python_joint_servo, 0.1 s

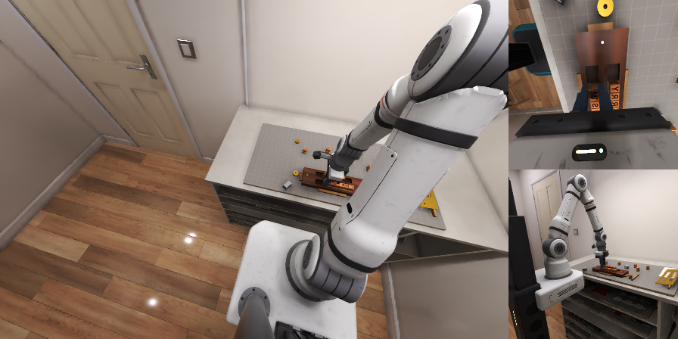R joints 7 24 135 0 20 -98, 422 -46 919, 0 0 -100, 100 1 0, 18. Torso joints 557. Base. Camera -9 168 1574, 52 14 -84, 26 -97 0
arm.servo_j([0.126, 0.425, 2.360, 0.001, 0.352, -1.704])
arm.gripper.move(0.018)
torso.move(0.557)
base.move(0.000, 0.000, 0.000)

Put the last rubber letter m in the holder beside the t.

arm.servo_j([0.130, 0.431, 2.358, 0.012, 0.350, -1.718])
arm.gripper.move(0.000)
